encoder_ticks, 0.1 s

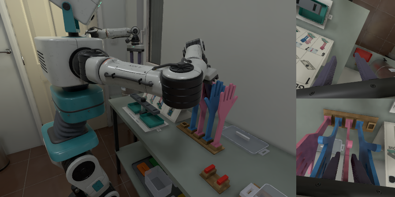R joints 86 80 -75 114 -106 79 -136, 503 -417 226, 49 -8 -87, 17 99 0, 33. L joints 110 33 -101 68 -75 96 -124, 564 239 259, 0 0 -100, -37 93 0, 54. Torso joints 389. Base. Camera -139 -736 497, 60 70 -39, 76 -65 2
3032,2962,1193,3344,840,2946,495,33,3297,2419,895,2823,1198,3138,638,54,389,0,0,2048

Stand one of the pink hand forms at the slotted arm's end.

3032,2964,1193,3347,840,2946,496,0,3297,2419,896,2823,1198,3138,638,54,389,0,0,2048
